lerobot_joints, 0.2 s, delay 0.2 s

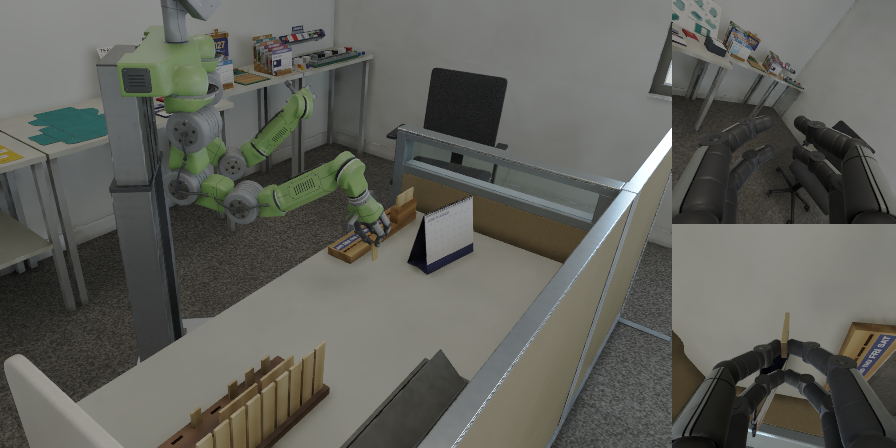R joints 22 -13 79 56 62 -127 -106, 566 -311 160, 42 15 -90, -68 71 -20, 1, tips 18 -7 147, 18 9 147, -18 6 145, -18 -5 146. L joints 7 -20 57 97 72 105 -43, 422 482 332, 11 98 -15, 82 0 58, 20, tips 19 18 147, 18 -18 147, -18 -18 147, -18 18 147. Torso joints 617. Base. Camera 229 -1612 939, 14 86 -48, 99 -14 4
{"right_j1.pos": 21.5, "right_j2.pos": -12.6, "right_j3.pos": 78.5, "right_j4.pos": 56.5, "right_j5.pos": 62.1, "right_j6.pos": -126.6, "right_j7.pos": -106.5, "right_grip.pos": 0, "right_thumb_x.pos": 18.4, "right_thumb_y.pos": -7.3, "right_thumb_z.pos": 146.8, "right_index_x.pos": 18.4, "right_index_y.pos": 9.3, "right_index_z.pos": 146.7, "right_middle_x.pos": -18.4, "right_middle_y.pos": 5.6, "right_middle_z.pos": 145.5, "right_ring_x.pos": -18.4, "right_ring_y.pos": -5.1, "right_ring_z.pos": 145.8, "left_j1.pos": 6.8, "left_j2.pos": -20.2, "left_j3.pos": 57.4, "left_j4.pos": 97.2, "left_j5.pos": 72.2, "left_j6.pos": 105.0, "left_j7.pos": -43.0, "left_grip.pos": 16, "left_thumb_x.pos": 18.6, "left_thumb_y.pos": 17.7, "left_thumb_z.pos": 146.6, "left_index_x.pos": 18.4, "left_index_y.pos": -18.2, "left_index_z.pos": 146.6, "left_middle_x.pos": -18.4, "left_middle_y.pos": -18.0, "left_middle_z.pos": 146.9, "left_ring_x.pos": -18.4, "left_ring_y.pos": 18.1, "left_ring_z.pos": 147.1, "t1.pos": 616.9, "forward.pos": 0.0, "left.pos": 0.0, "turn_left.pos": 0.0}

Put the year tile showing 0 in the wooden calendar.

{"right_j1.pos": 7.5, "right_j2.pos": -9.4, "right_j3.pos": 75.5, "right_j4.pos": 55.3, "right_j5.pos": 52.9, "right_j6.pos": -120.2, "right_j7.pos": -98.9, "right_grip.pos": 0, "right_thumb_x.pos": 18.4, "right_thumb_y.pos": 5.5, "right_thumb_z.pos": 140.8, "right_index_x.pos": 18.4, "right_index_y.pos": -10.8, "right_index_z.pos": 136.7, "right_middle_x.pos": -18.4, "right_middle_y.pos": -9.4, "right_middle_z.pos": 137.6, "right_ring_x.pos": -18.4, "right_ring_y.pos": 10.8, "right_ring_z.pos": 137.7, "left_j1.pos": 6.9, "left_j2.pos": -20.3, "left_j3.pos": 57.4, "left_j4.pos": 97.2, "left_j5.pos": 72.3, "left_j6.pos": 105.0, "left_j7.pos": -43.0, "left_grip.pos": 16, "left_thumb_x.pos": 18.6, "left_thumb_y.pos": 17.7, "left_thumb_z.pos": 146.6, "left_index_x.pos": 18.4, "left_index_y.pos": -18.4, "left_index_z.pos": 146.4, "left_middle_x.pos": -18.4, "left_middle_y.pos": -18.5, "left_middle_z.pos": 147.3, "left_ring_x.pos": -18.4, "left_ring_y.pos": 18.6, "left_ring_z.pos": 147.5, "t1.pos": 616.9, "forward.pos": 0.0, "left.pos": 0.0, "turn_left.pos": 0.0}
